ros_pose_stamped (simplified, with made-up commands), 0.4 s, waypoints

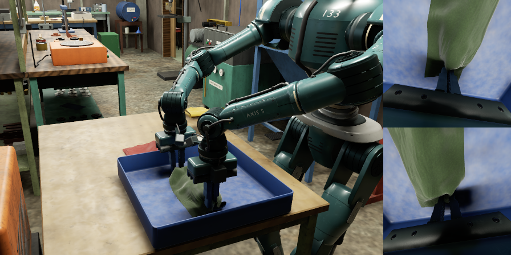R 504 -82 18, -5 -1 -100, 100 -6 -5, 14. L 512 131 30, 0 0 -100, -100 8 0, 4. Base. Camera 891 757 518, -43 -83 -37, -89 45 2
right_pose: {position: {x: 0.5040, y: -0.0825, z: 0.0179}, orientation: {x: -0.726, y: -0.687, z: 0.022, w: 0.017}}
right_gripper: {position: 0.0135}
left_pose: {position: {x: 0.5118, y: 0.1312, z: 0.0304}, orientation: {x: -0.678, y: 0.735, z: 0.001, w: 0.002}}
left_gripper: {position: 0.0037}
base: {forward: 0.0000, left: 0.0000, turn_left: 0.000}

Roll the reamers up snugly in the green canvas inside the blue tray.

right_pose: {position: {x: 0.4990, y: -0.0825, z: 0.0139}, orientation: {x: -0.726, y: -0.687, z: 0.023, w: 0.016}}
right_gripper: {position: 0.0086}
left_pose: {position: {x: 0.5121, y: 0.1311, z: 0.0303}, orientation: {x: -0.679, y: 0.734, z: 0.004, w: -0.001}}
left_gripper: {position: 0.0038}
base: {forward: -0.0003, left: -0.0009, turn_left: 0.001}
